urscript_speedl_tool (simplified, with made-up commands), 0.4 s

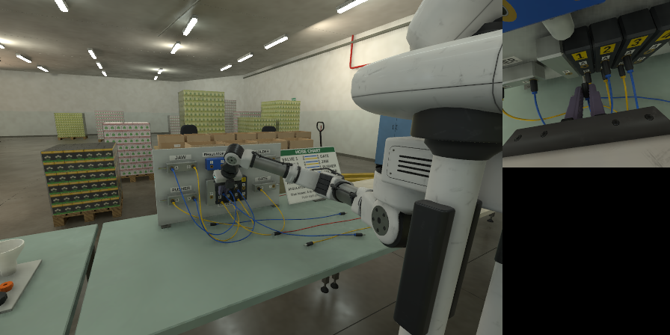R -122 323 986, -27 82 51, 89 1 45, 13. Base. Camera 475, 0 21 98, 100 -1 0

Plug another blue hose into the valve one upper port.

speedl(in_tool([0.000, 0.000, 0.004, -0.02, -0.01, 0.00]), a=5)
rq_move(255)
set_base([0.000, 0.000, 0.000])
